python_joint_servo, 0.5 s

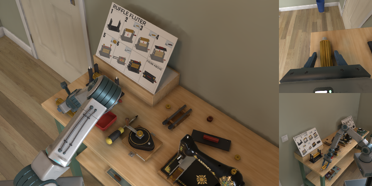R joints 51 57 46 116 15 1 94, 596 -13 30, 47 44 -76, 69 -72 1, 60. Torso joints 563. Base. Camera -454 -312 1305, 66 -4 -75, -7 -100 0
arm.servo_j([0.893, 0.991, 0.804, 2.028, 0.262, 0.021, 1.648])
arm.gripper.move(0.060)
torso.move(0.563)
base.move(0.000, 0.000, 0.000)

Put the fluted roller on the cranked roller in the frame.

arm.servo_j([0.877, 1.010, 0.796, 2.015, 0.262, 0.009, 1.644])
